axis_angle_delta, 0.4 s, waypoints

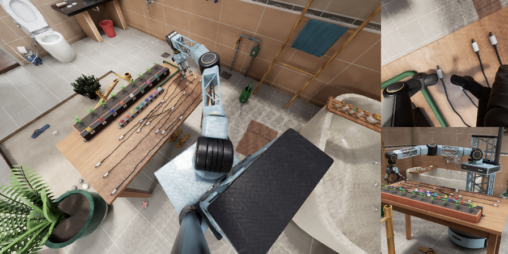R 864 -428 55, -13 -21 -97, -97 21 8, 25, tips 0 -26 158, 30 122 159, 0 23 160, -30 125 157. Base. Camera -7 163 829, 39 -30 -87, -61 -79 0

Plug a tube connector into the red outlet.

position: 1.3 2.6 0.0; rotation: 0.00 0.01 1.00 1.6; gripper: 2.6; thumb: 0.0 0.0 0.0; index: 0.0 0.4 -0.4; middle: 0.0 0.0 0.0; ring: 0.0 0.1 0.0
base: 0.0 0.0 -1.9
